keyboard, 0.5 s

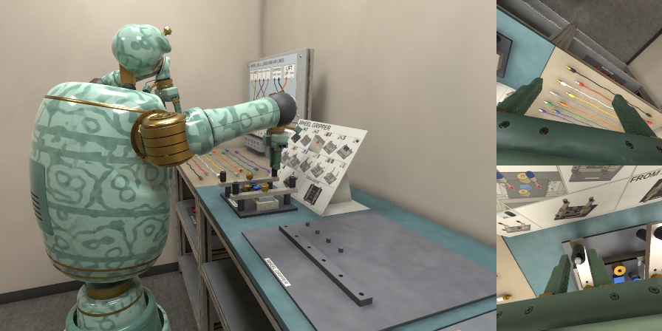R 101 275 1134, 0 100 0, 35 0 -94, 30. L -305 115 1270, 16 98 13, -65 0 76, 110. Base. Camera 388, 0 24 97, 100 0 0

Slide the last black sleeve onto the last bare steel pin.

R> a8 r35 s87 z20
